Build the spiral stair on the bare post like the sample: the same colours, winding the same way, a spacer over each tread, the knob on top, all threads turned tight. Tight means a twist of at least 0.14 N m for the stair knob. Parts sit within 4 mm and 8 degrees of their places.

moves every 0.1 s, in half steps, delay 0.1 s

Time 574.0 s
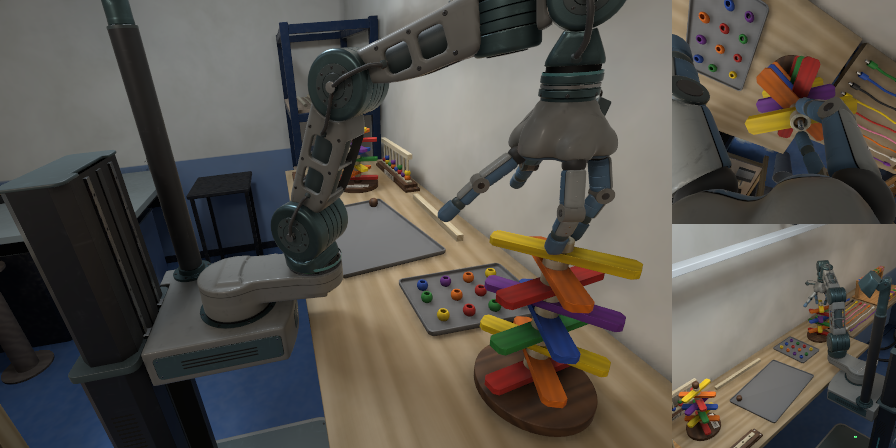C525 R562552362500600500486500401145t500374636i536500663m500537663r374500636e501506396

Ri503500499m500503499
Ri503500499m500503499
Ri503500499m500503499
Ri503500499m500503499
Ri503500499m500503499
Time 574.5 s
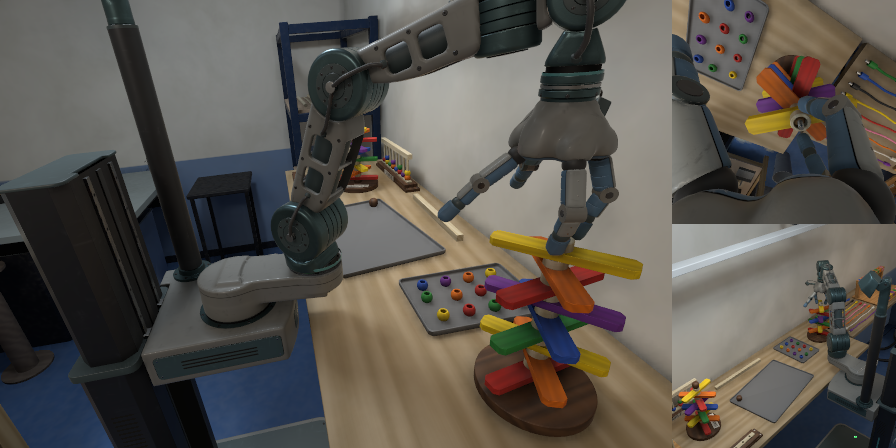C525 R562552362500600500486500401149t500374636i540500661m500541661r374500636e501506396

Ri503500499m500503499
R495496506t500538521i500500497m500498497r544500522
R485488517t500545522i499500497
R477480540500498500500r538500517
R474474563500494500500t500520504r522500505
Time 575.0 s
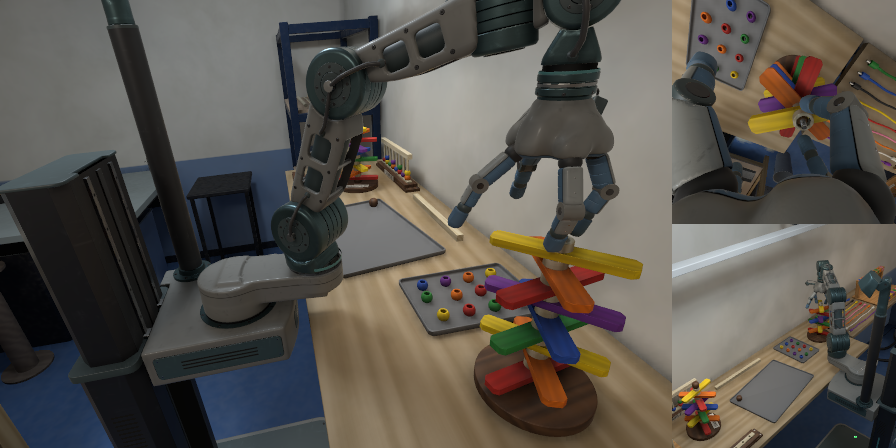C525 R561551363500600500486500401120t500403654i541500659m500542659r402500653e500505397

R493482576500484500500t500514500r515500501
R523502577500474500500t500512500r512500500
R553524570502466501500t500512500r511500500
R570536562502464501500t500513500r512500500
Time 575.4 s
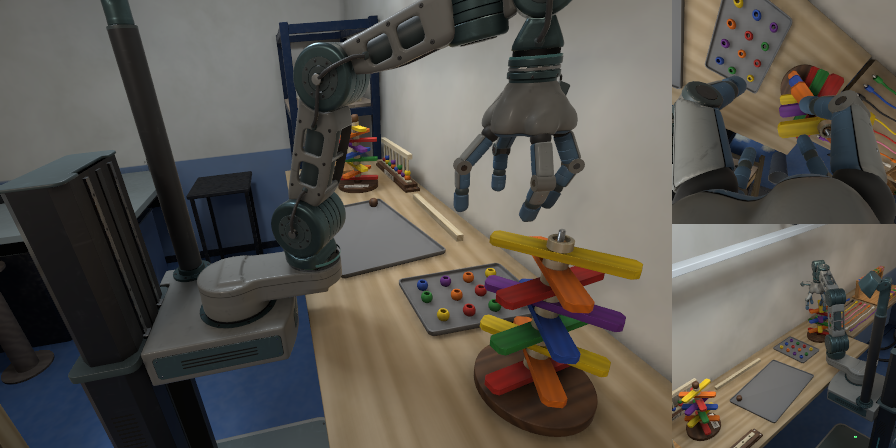C525 R560548378501600499497499400095t500427657i541500658m500541658r425500658e496503405

R578538559500462500500t500512500r512500500
R578538559500462500500t500512500r512500500
R574540559500460500500t500512500r512500500
R566540562501460498500t500512500r512500500
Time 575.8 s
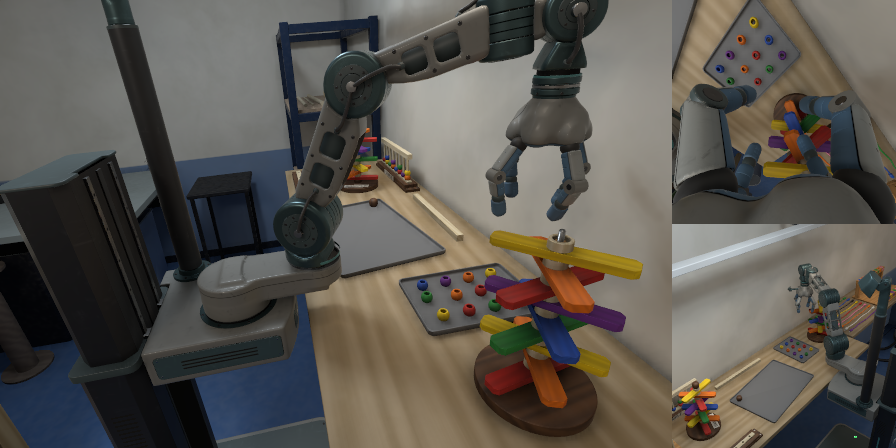C525 R575556390499600500523500403080t500442657i541500658m500541658r439500658e507508407

R552536567501460498500t500512500r512500500
R537532571501460498500t500506500r512500500
R520530574501460498500t500505500r510500500
R505528578501460498500t500504500r506500500
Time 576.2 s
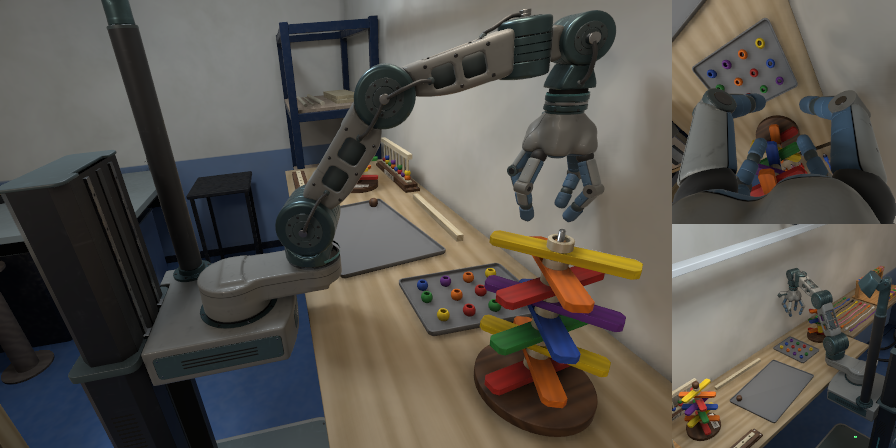C525 R586564404499600500550500414066t500456658i541500658m500541658r452500658e516513410

R489524583500460500500t500502499i497500499m500497499r502500499
R474522587500462500500t500506499i491500498m500491498r508500498
R461520588500462500500t500501500i501500500m500501500r501500500
R453518590500462500500
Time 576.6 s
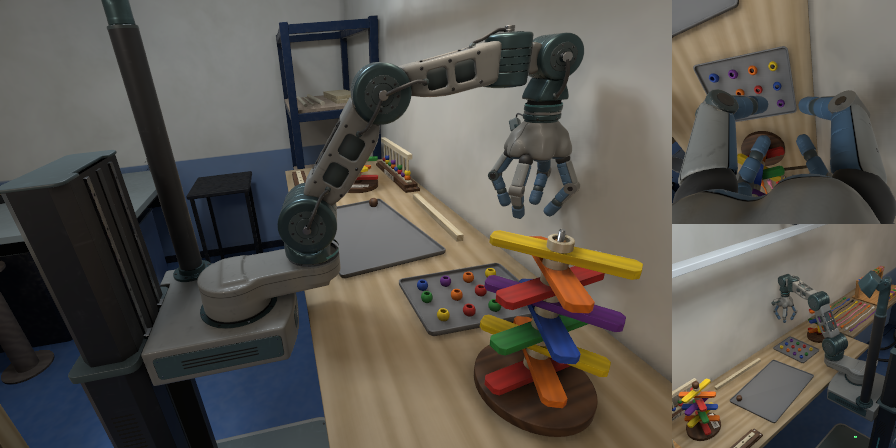C525 R585569421500600500573500431060t500459657i538500657m500538657r459500657e513511418

R451518590500462500500t500498501i505500501m500505501r498500501
R453518590500462500500
R453518590500462500500
R452518592500462500500
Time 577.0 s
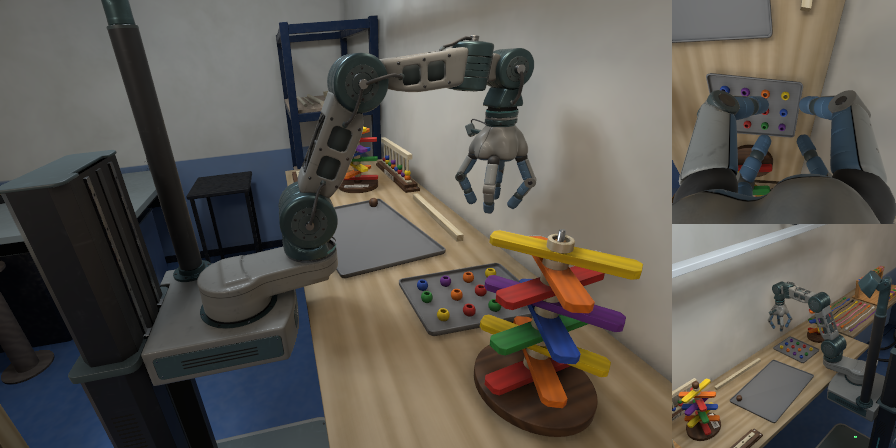C525 R575573440500600500589500454062t500459658i540500657m500540658r459500658e504507427

R453518590500462500500
R453518590502462501500
R453518590502462501500
R455518591500462500500
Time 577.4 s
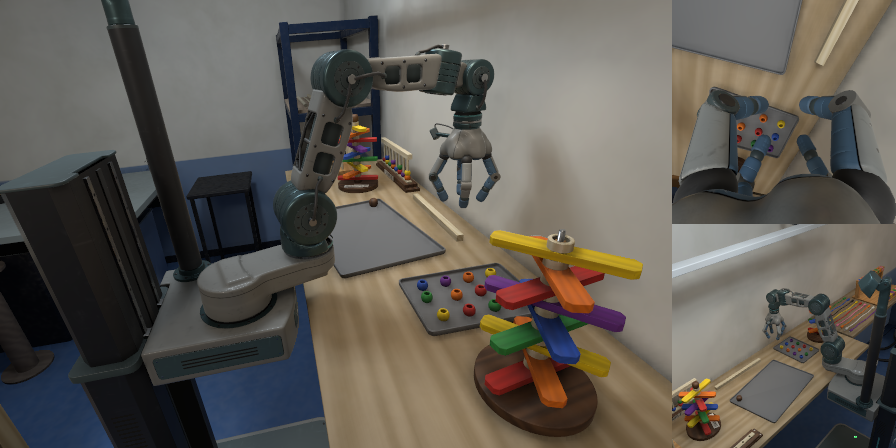C525 R565577459500600499598500481062t500459658i541500658m500541658r459500658e498505434

R454518593500462500500
R455520594500460500500
R456520592502460501500
R456518592502462501500
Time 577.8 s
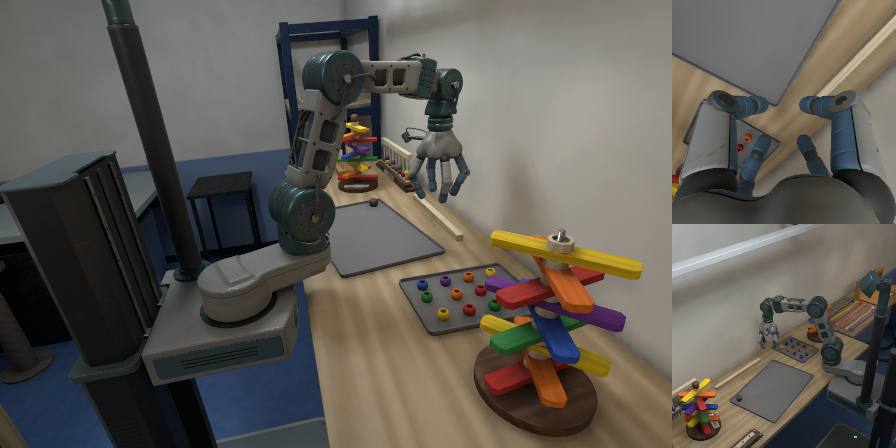C525 R555581478500600499600500509062t500459658i541500658m500541658r459500658e494506442

R456518592500462500500
R455518594500462500500
R457520595502462501500
R457520595502462501500
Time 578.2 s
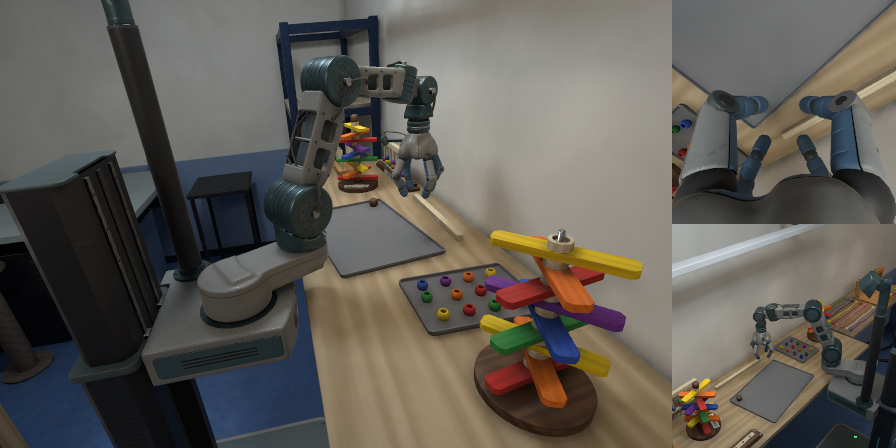C525 R546585498500600499593500536062t500459658i541500658m500541658r459500658e493508451

R457518595500462500500
R456518597501462498500
R456520597503462499500
R456520597502462501500
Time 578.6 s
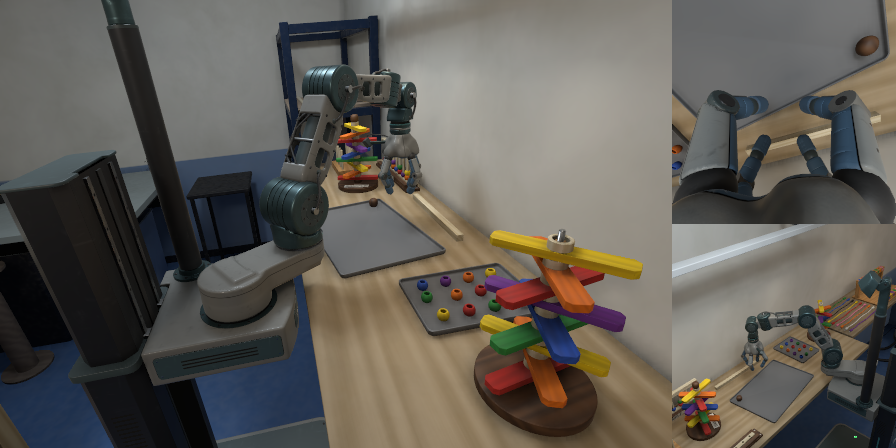C525 R537589518500600499580500560062t500459658i541500658m500541658r459500658e492512463

R458518597500462500500
R457518599500462500500
R456520597503462499500
R460520594503462499500
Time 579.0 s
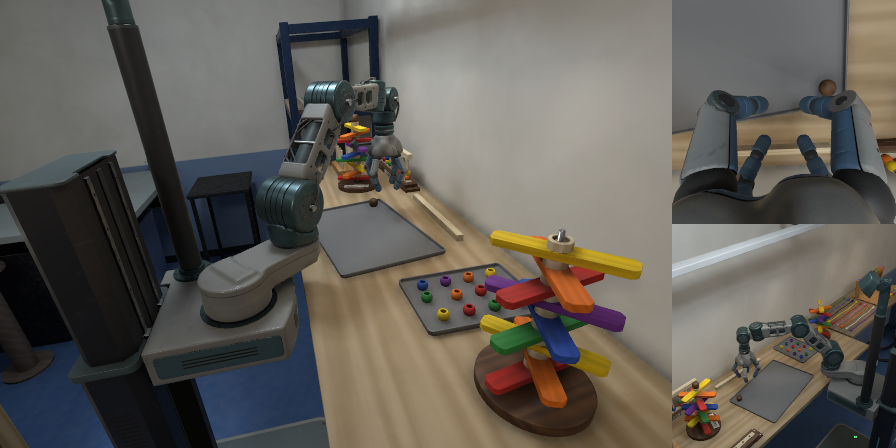C525 R528593539500600499560501580062t500459658i541500658m500541658r459500658e491522478

R467528579501470498500
R476544555500480500500
R487548532502488501500
R499538511
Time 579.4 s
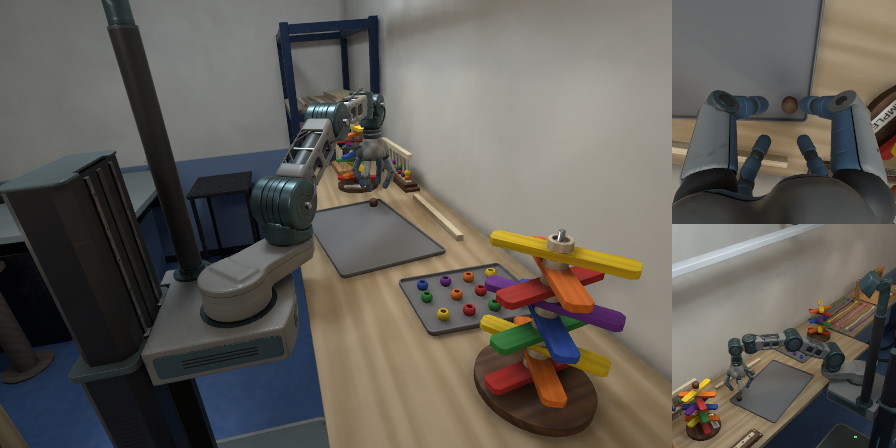C525 R521599555500600499541501591062t500459658i541500658m500541658r459500658e488534491

R502524501
hold
hold
R500500500
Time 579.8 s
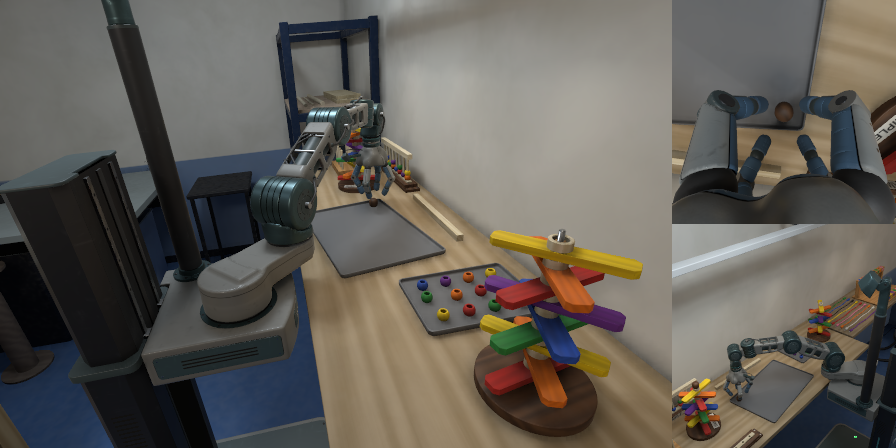C525 R520605556500600500539500592062t500459658i541500658m500541658r459500658e489536492

hold
R500502500t500506500i495500500m500495500r505500500
R500512500
R502524501t500506500i495500500m500495500r505500500
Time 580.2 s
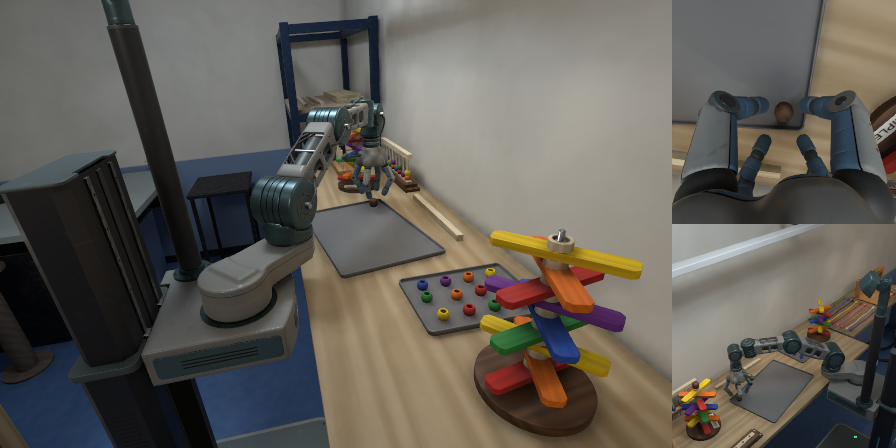C525 R520606556500600500539500592058t500462658i539500658m500539658r461500658e489536491

R502534501t500505500i495500500m500495500r505500500
R500536500t500503499i495500499m500495499r505500499
R498532499t500511496i483500494m500483494r517500494
R500526500t500504498i495500498m500494498r505500498
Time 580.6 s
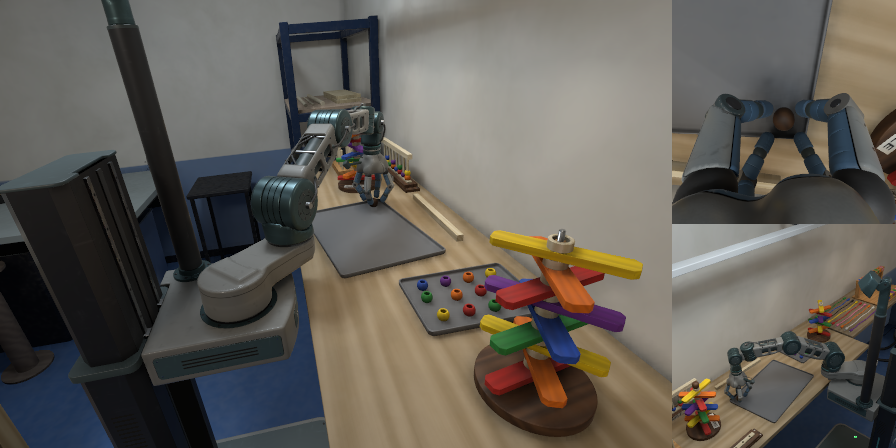C525 R521613557500600500539500592046t500468657i533500657m500533657r467500657e489538492

R500514500t500509498i488500496m500488496r512500496
Rt500495502i507500503m500507503r493500503
R500500500
Rt500493502i509500503m500509503r491500503
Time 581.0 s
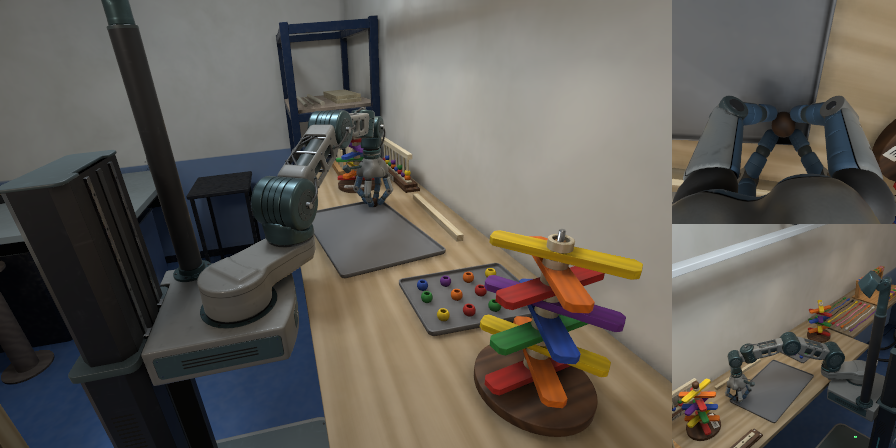C525 R520615557500600500539500592034t500473656i526500655m500526655r474500655e489539492

Rt500497501i504500501m500504501r496500501
Rt500504501i496500501m500496501r504500501
Ri496500500m500496500r504500500
Rt500505500i495500500m500495500r505500500
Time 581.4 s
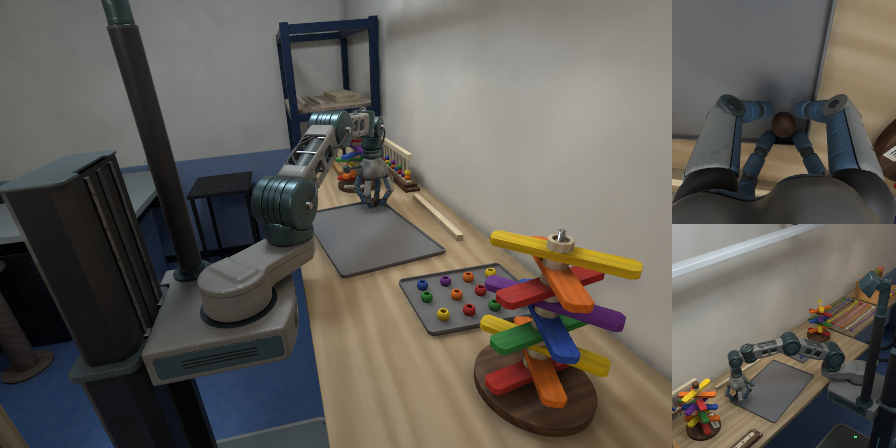C525 R521615557500600500539500592041t500470658i530500658m500530658r470500658e490539492

Rt500506500i495500500m500495500r505500500
Rt500506500i495500500m500495500r505500500
Rt500506500i495500500m500495500r505500500
Rt500501500i495500500m500499500r505500500
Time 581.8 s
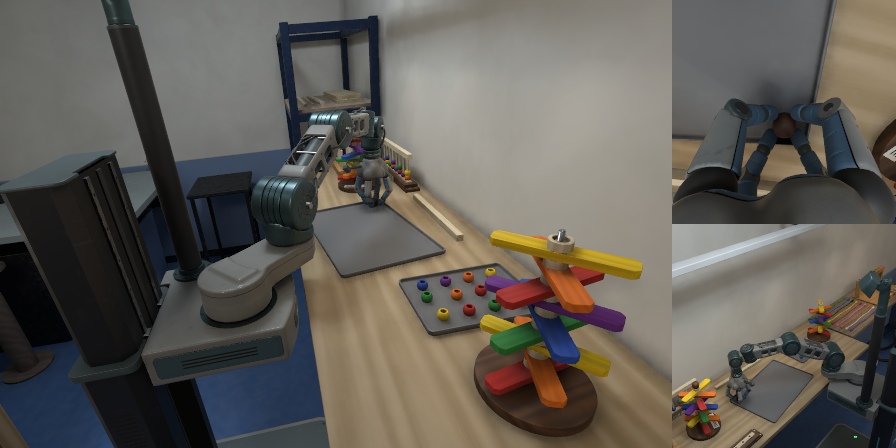C525 R521615557500600500539500592029t500477658i525500658m500525658r475500658e490539492

Rt500503499i498500499m500497499r502500499
Rt500506497i494500497m500492497r507500497
Rt500509496i489500495m500487495r511500495
Rt500510495i487500494m500486493r513500494
Rt500509496
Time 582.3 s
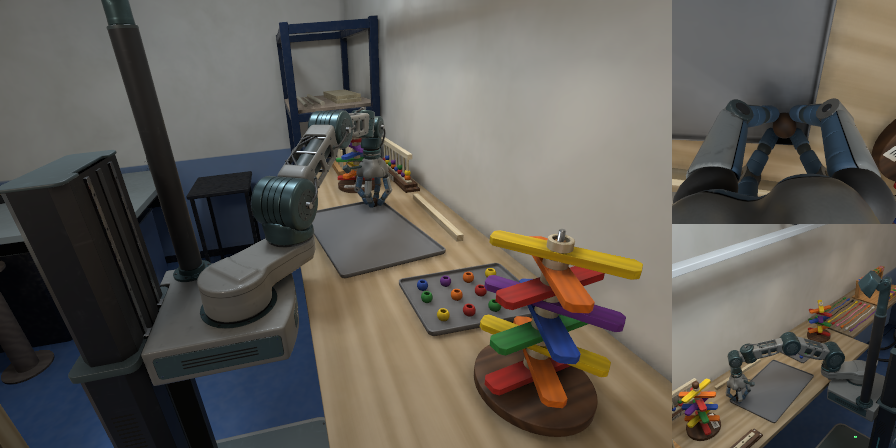C525 R521615557500600500539500592027t500478658i523500657m500524658r477500658e490539492

Rm500487494
Ri489500495
hold
R501498498
R501490498
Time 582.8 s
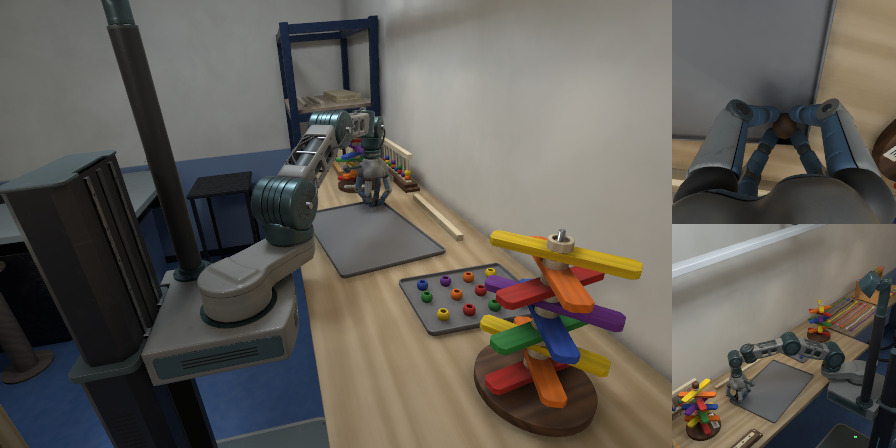C525 R521615557500600500539500592026t500478657i523500657m500524657r477500657e490539492

R500482500
R500480500
R500486500
R500492500
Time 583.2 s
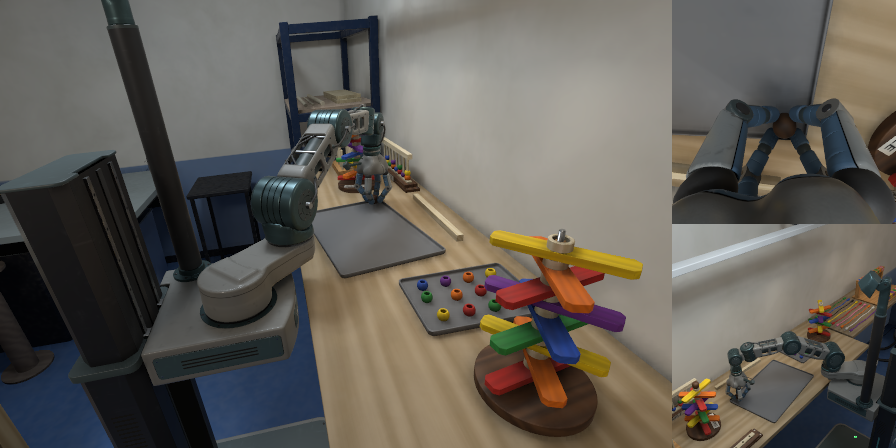C525 R521612557500600500539500592026t500478657i523500657m500524657r477500657e489538492

hold
hold
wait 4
R502482496
R503466488500498500500
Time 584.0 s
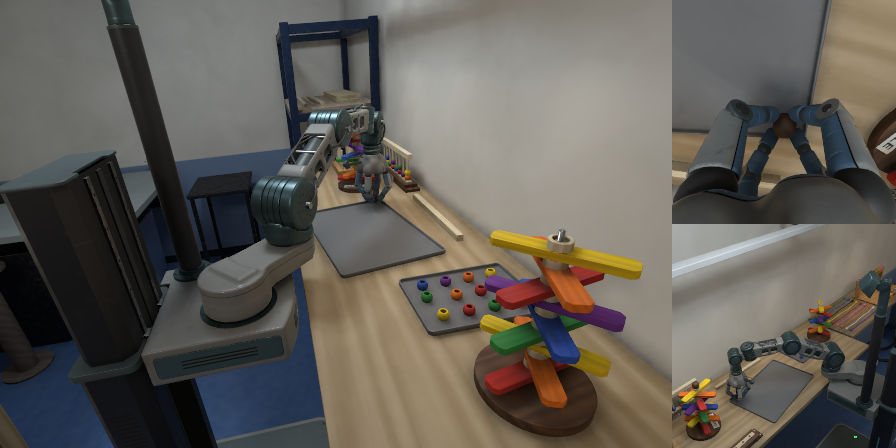C525 R521612557500600500539500592026t500478657i523500657m500524657r477500657e489538492

R508456464500494500500
R515456436498490499500
R524456412500488500500
R525460401500486500500
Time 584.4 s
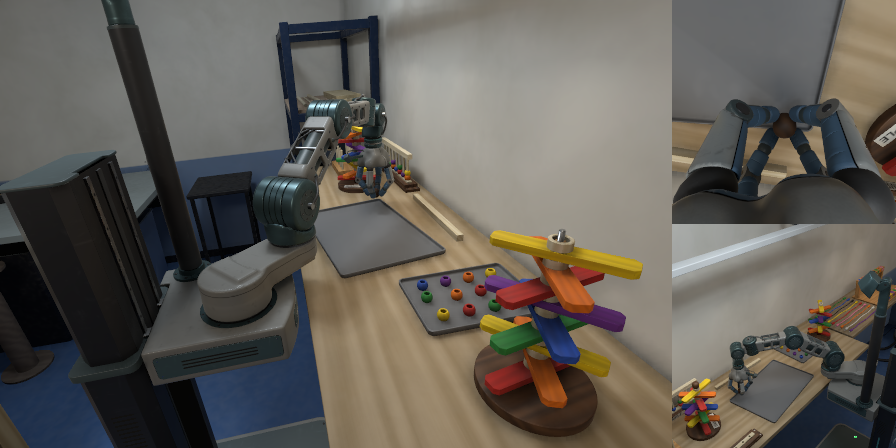C525 R522604550500600500536500593026t500478657i523500657m500524657r477500657e490529486

R525462397500484500500
R525464397497482501500
R526464397497484501500
R527464396497484501500
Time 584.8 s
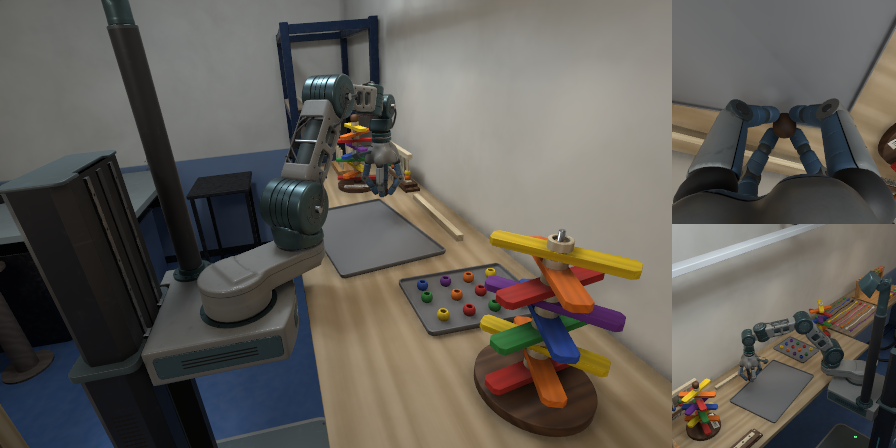C525 R528596529501600501525499597026t500478657i523500657m500524657r477500657e491515468

R525464397499484502500e492462423
R525464397499484502500
R526464397497484501500
R526462397498484499500
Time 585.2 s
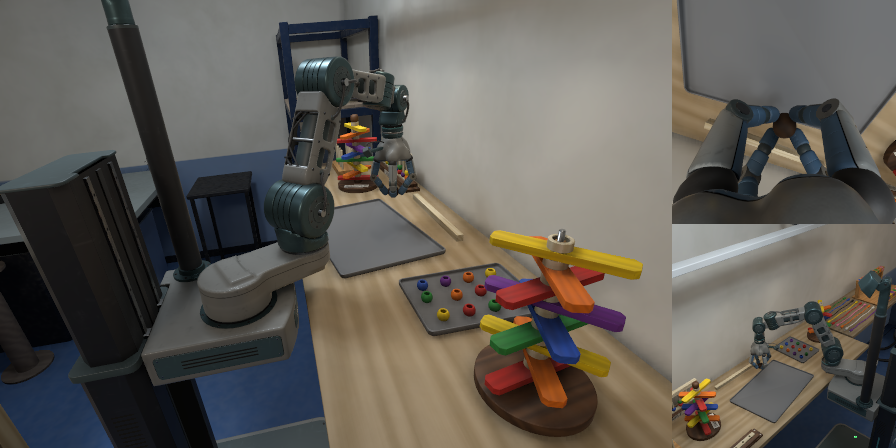C525 R533588507500600501513499599026t500478657i523500657m500524657r477500657e490507451

R526462397500484500500
R526464397499484502500
R526464397497484501500
R526466399497484501500
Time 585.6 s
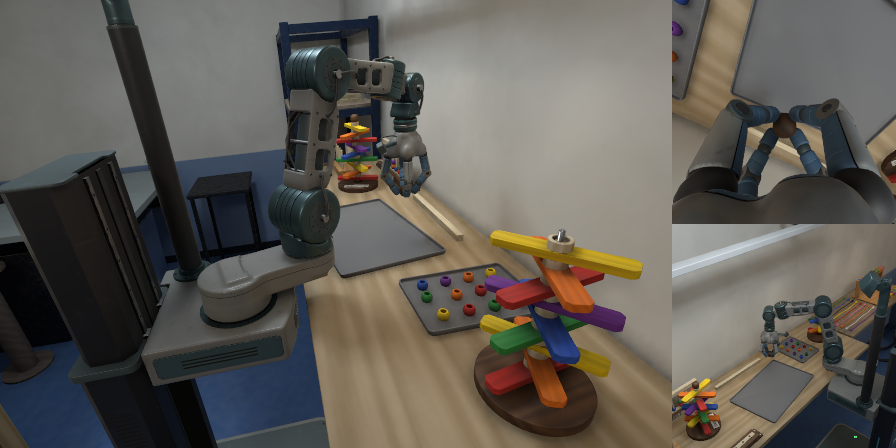C525 R538581486500600501501499600026t500478657i523500657m500524657r477500657e488503435

R524464398498484499500
R525464397500484500500
R524464398499484502500
R526464399497484501500
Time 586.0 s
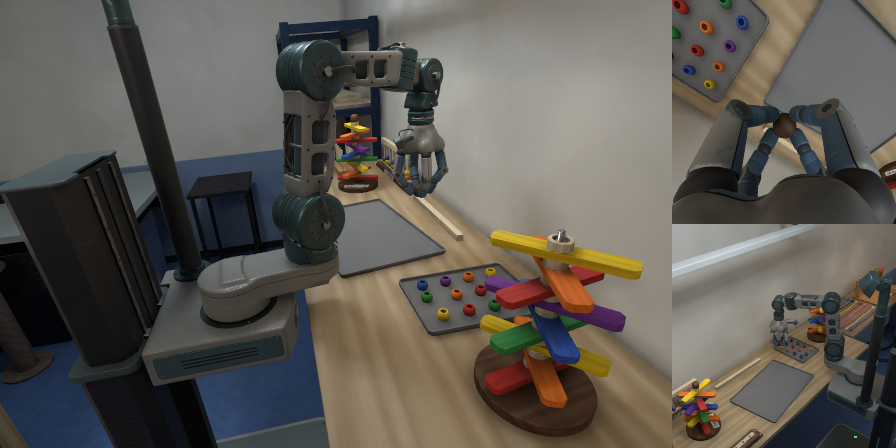C525 R544573465501600501490499599026t500478657i523500657m500524657r477500657e485501422

R527464400498484499500
R526464399500486500500
R524464398500486500500
R524466398500484500500
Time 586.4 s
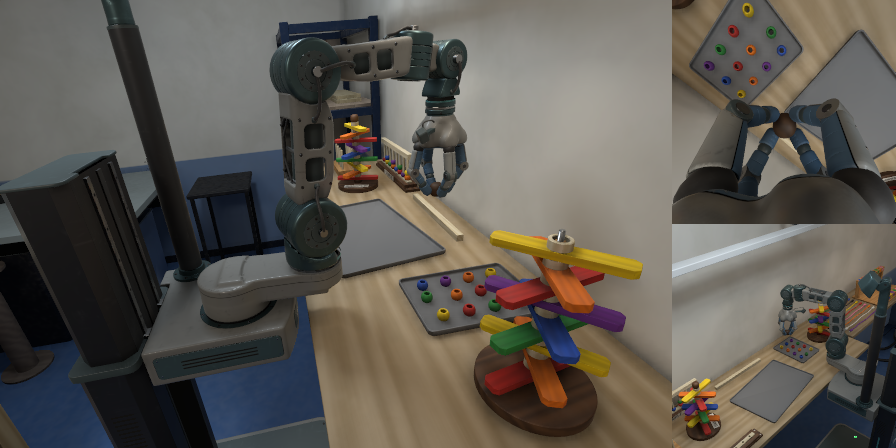C525 R549566443500600501478500598026t500478657i523500657m500524657r477500657e483501412

R526464399500484500500
R526464399497484501500t500508497i488501495r512501495
R526464399497484501500
R526464399500484500500
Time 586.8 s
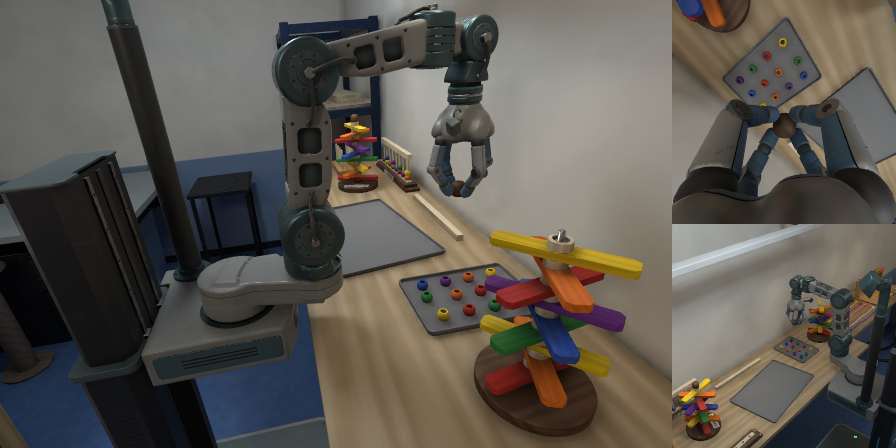C525 R554558422500600500467500594026t500478657i523500657m500524657r477500657e485501404

R524462398500484500500
R524460398500484500500
R526462399500484500500
R524466398500484500500
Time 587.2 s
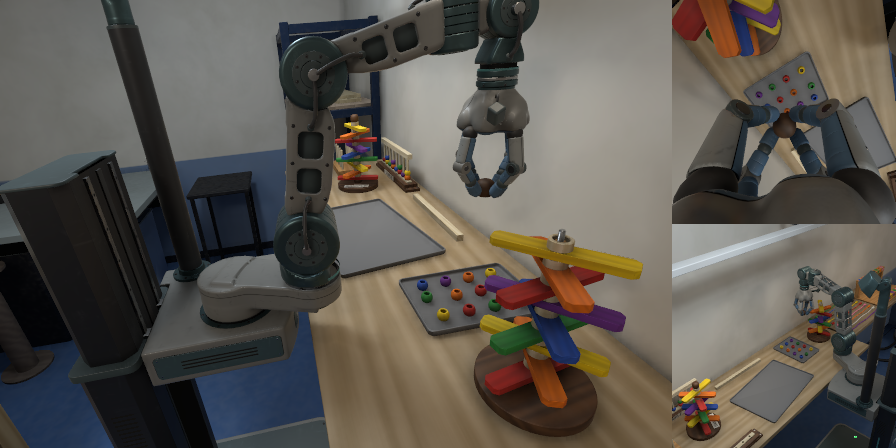C525 R559551401500600500456500590027t500478658i523500657m500524657r477500657e489502397

R525472397500484500500
R525480397498484499500i488501494r512501494
R522492406498486499500i488501494r512501494
R518500420500488500500i488501494r512501494
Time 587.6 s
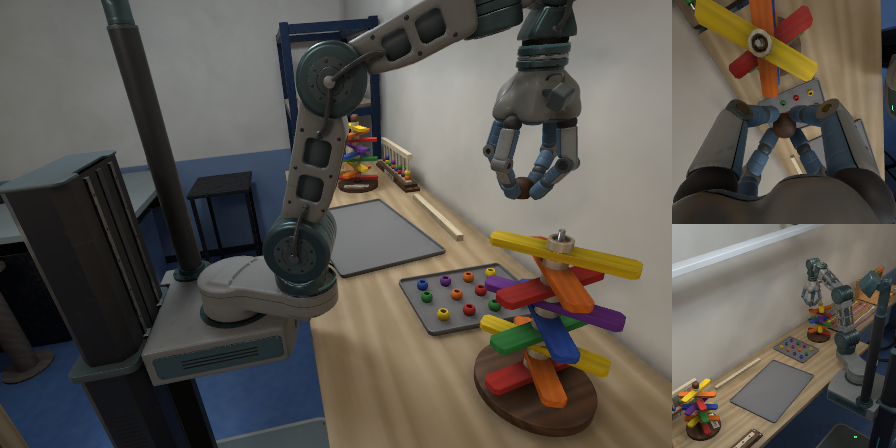C525 R564545380500600500446500584027t500478658i523500657m500524657r477500657e497504389

R513504444500490500500i488501495r512501495
R510506465
R505504485498498499500
hold
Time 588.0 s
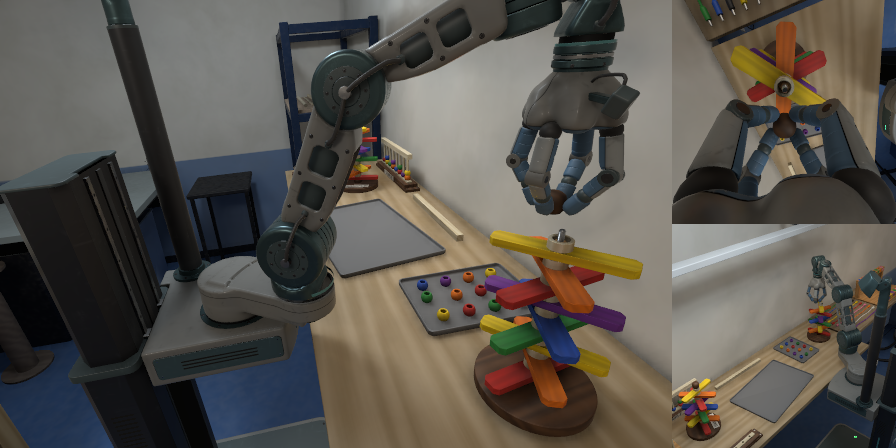C525 R567545367500600501440499580027t500478658i523500657m500524657r477500657e502507382

Ri488501495r512501495
Ri488501495r512501495
Ri488501495r512501495
Ri488501495r512501495
Ri488501495r512501495
Ri488501495r512501495
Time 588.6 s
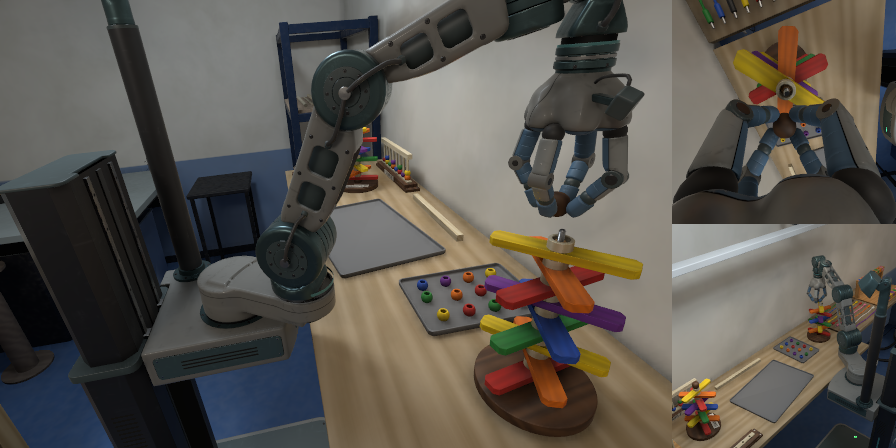C525 R567545366500600500440500580027t500478658i523500657m500524657r477500657e502507382

Ri488501495r512501495
Ri488501495r512501495
Ri488501495r512501495
R498500495i488501494r512501494
R497500483i488501494r512501494
R492502470i488501495r512501495
R490502460i488501495r512501495
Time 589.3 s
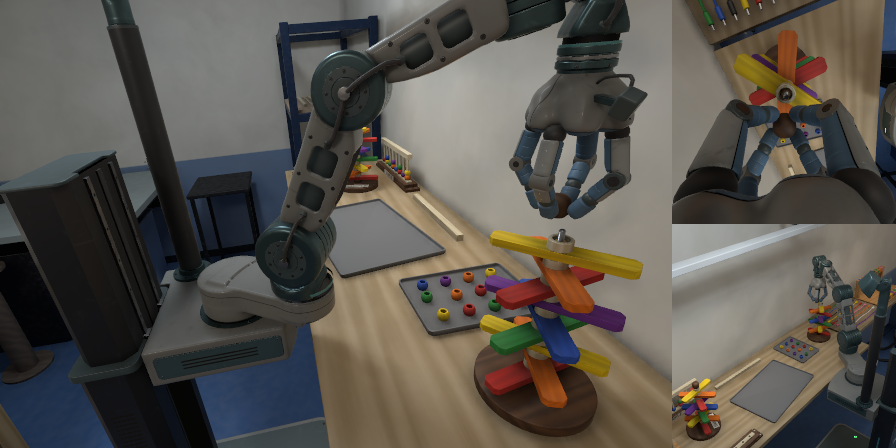C525 R567545364500600500440500580027t500478658i523500657m500524657r477500657e502507381

R491502463i489501495r512501495
R494502471i488501495r512501495
R497502483i488501495r512501495
R497500492i488501495r512501495
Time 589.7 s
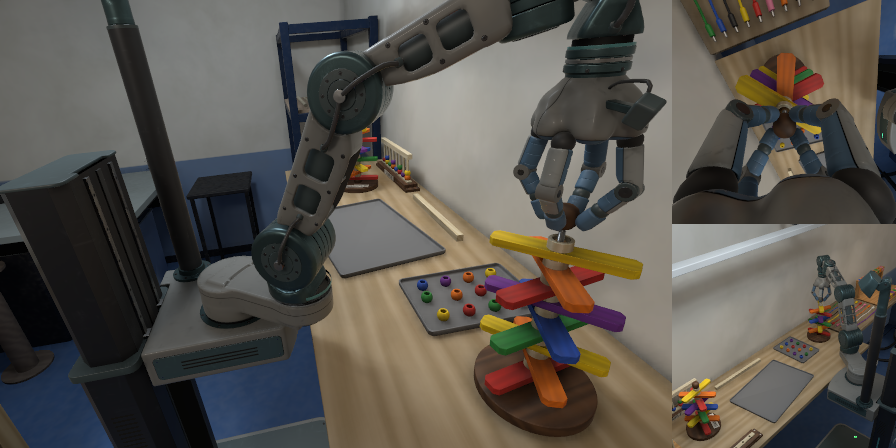C525 R565546357500600500440500580027t500478658i523500657m500524657r477500657e501507378

Ri488501495r512501495
Ri488501495r512501495
Ri488501495r512501495
Ri488501495r512501495
R500502500i488501495r512501495
R500504500i488501495r512501495
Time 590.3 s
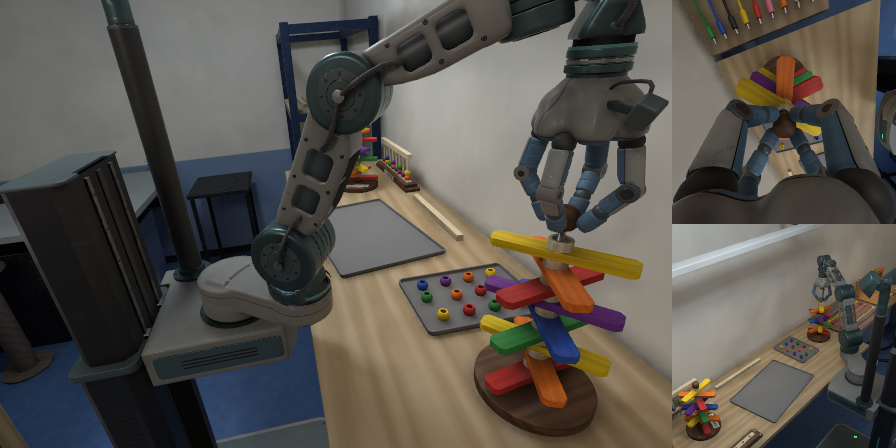C525 R565546357500600500440500580027t500478658i523500657m500524657r477500657e501507377

R500508500i488501495r512501495
R500508500i488501495r512501495
R500510500i488501495r512501495
R500510500i488502495r512501495
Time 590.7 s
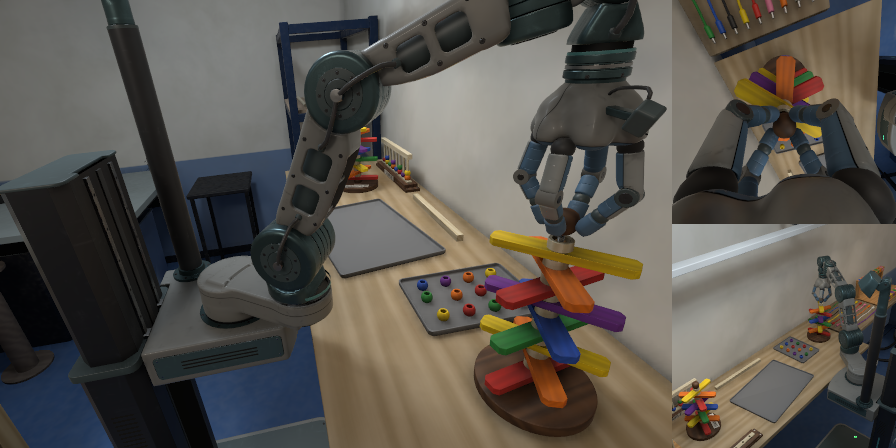C525 R565547357500600500440500580027t500478658i523500657m500524657r477500657e501507378

R500508500i488502495r512502495
R500500500i489502495r512502495
Ri489502495r512502494
Ri489502495r512502494
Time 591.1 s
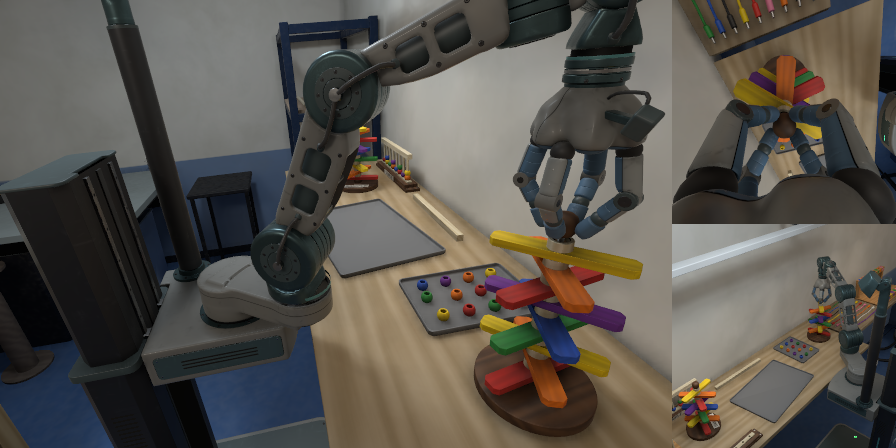C525 R565548357500600500440500580027t500478658i523500657m500524657r477500657e500507378

Ri489502495r512502495
Ri489502495r512502495
Ri489502495r512502495
R498500499500502500500i489502495r512502495
R498500499500518500500i489502495r512502495
R498500499500540500500i489502495r512502495
R498500499500570500500i489502495r512502494
R498500499500594500500i489502495r512502494
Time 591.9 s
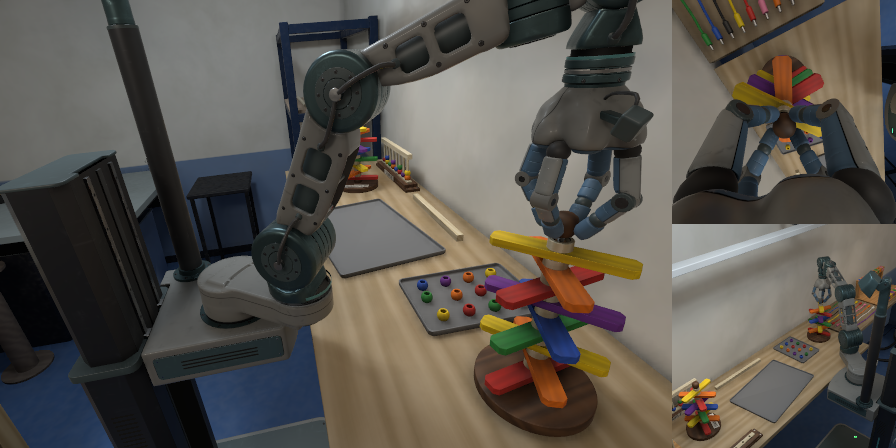C525 R565548357500600500451500587027t500478658i523500657m500524657r477500657e500506378

R498500499500606500500i489502495r512502494
R498500499500610500500i489502495r512502495
R497500501500610500500i489502495r512502495
R497500501500610500500i489502495r512502495
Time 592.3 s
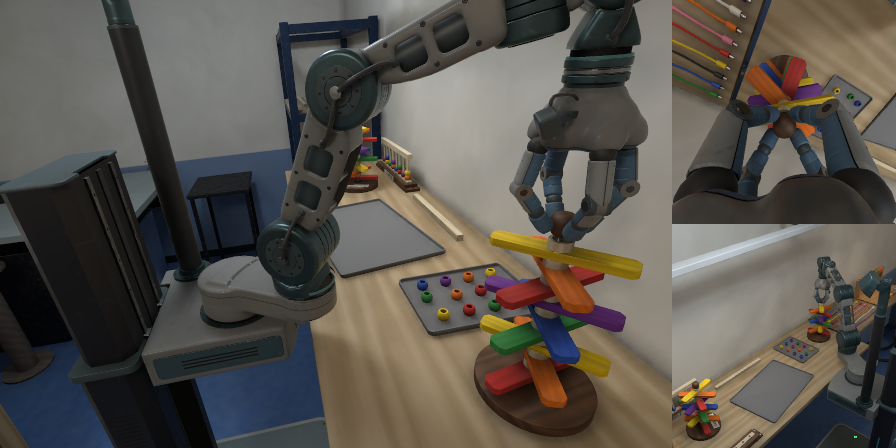C525 R565548357500600500521500598026t500478658i523500657m500524657r477500657e501506381

R500500500500610500500i489502495r512502495
R499500502500610500500i489502495r512502495
R499500502500610500500i489502495r512502495
R499500502500610500500i489502495r512502495
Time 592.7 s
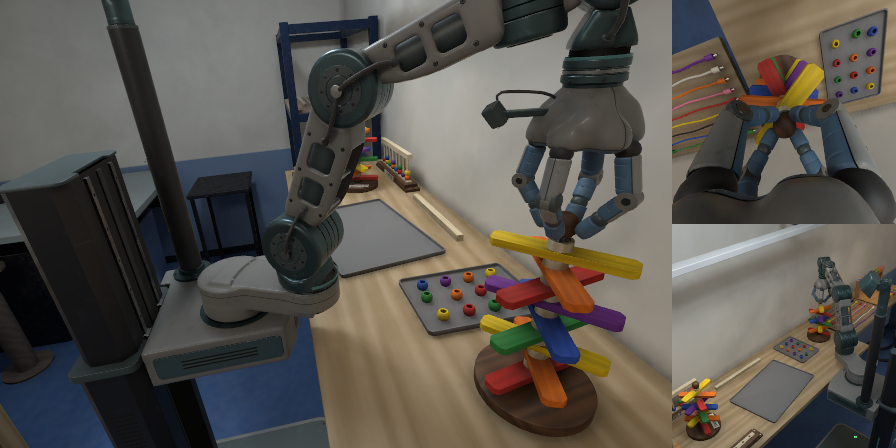C525 R565548357501600500584500554026t500478658i523500657m500524657r477500657e502506384

R500500500499610502500i489502495r512502495
R500500500499610502500i489502495r512502495
R500500500500610500500i489502495r512502495
R500500500500610500500i488502495r512502495
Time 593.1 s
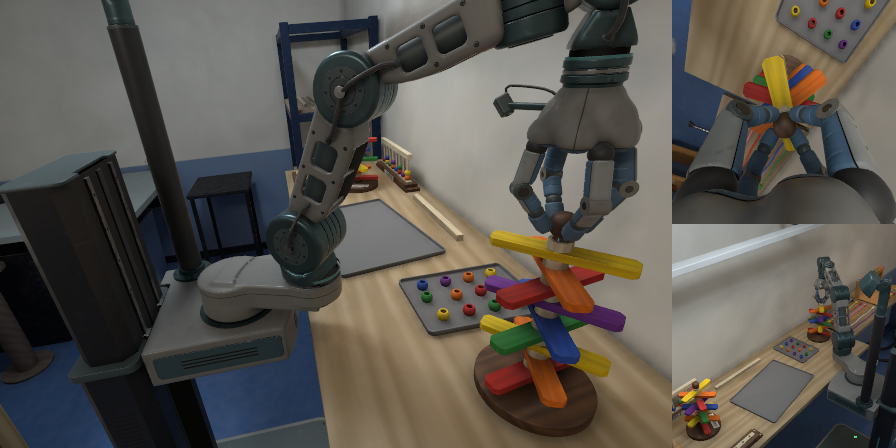C525 R565548357500600500597500478027t500478658i523500657m500524657r477500657e504507387

R500500500500610500500i488502495r512502495
R500500500500610500500i488502495r512502495
R500500500500610500500i489502495r512502495
R500500500500610500500i488502495r512502495
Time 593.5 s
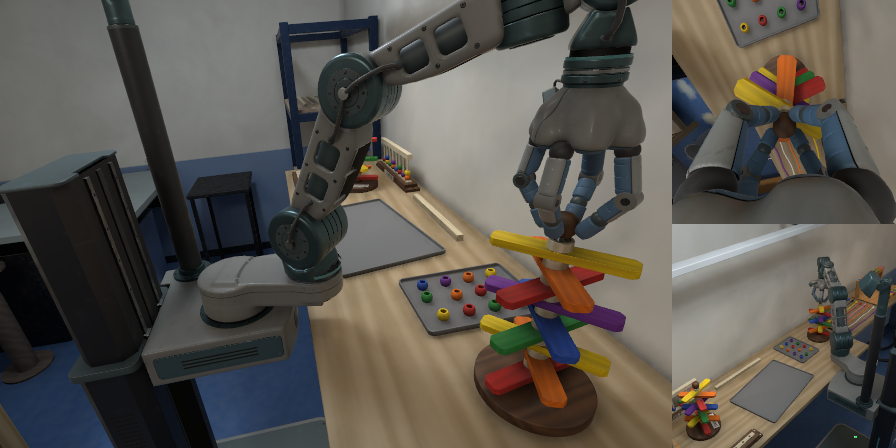C525 R565548357500600500553500415027t500478658i523500657m500524657r477500657e505508389

R500500500498610499500i488502495r512502495
R500500500498610499500i488502495r512502495
R501500498500610500500i488502495r512502495
R501500498500610500500i488502494r512502494
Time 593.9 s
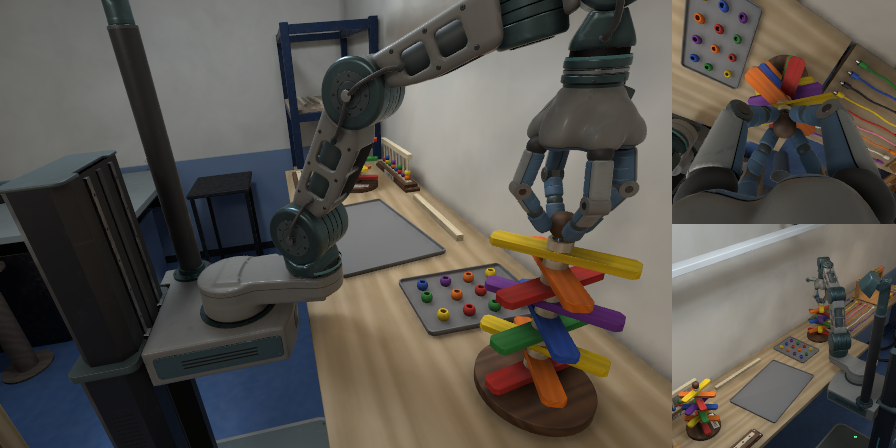C525 R565548357500600500477500403027t500478658i523500657m500524657r477500657e506508391

R501500498500610500500i488502494r512502494
R501500498500610500500i489502495r512502494
R499500497500610500500i489502495r512502494
R499500497500610500500i489502495r512502494
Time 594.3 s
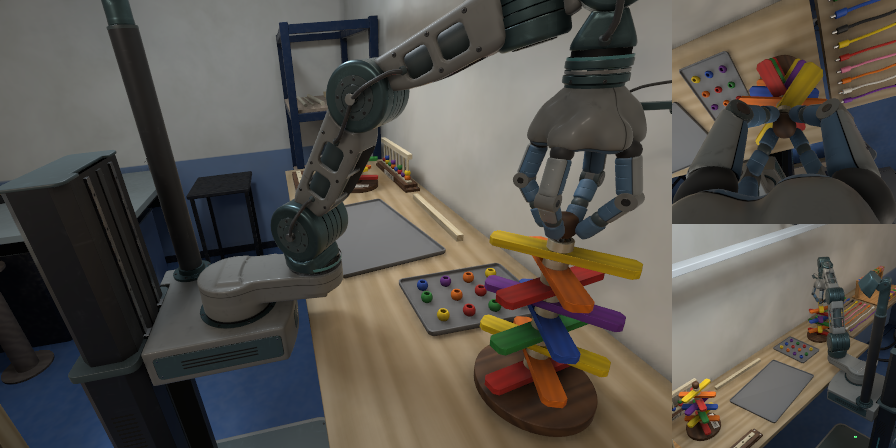C525 R565548357500600500414500448027t500478658i523500657m500524657r477500657e508510391

R498500499500594500500i489502495r512502495
R498500499500570500500i489502495r512502495
R500500500500540500500i489502495m500487494r512502495
Ri489502495r512502494
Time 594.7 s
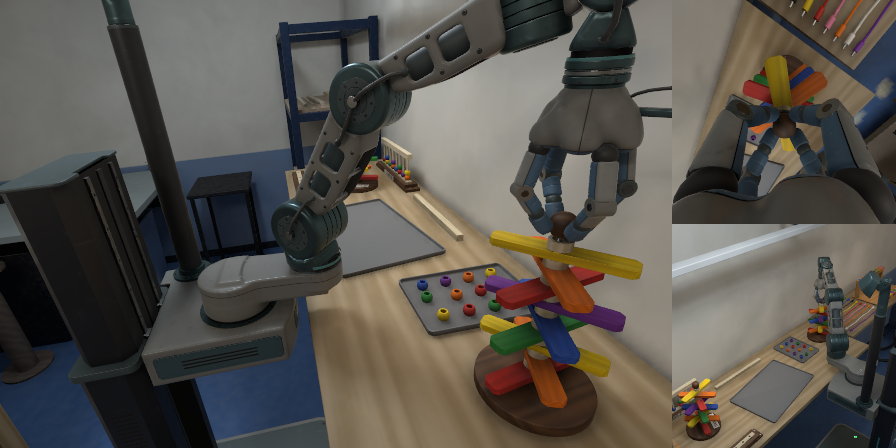C525 R565548357500600501401500512027t500478658i523500657m500524657r477500657e509511392

Ri489502495r512502494
R498500499499500502500i489502495r512502494
Ri489502495r512502495
R498500499500500500500i489502495r512502495
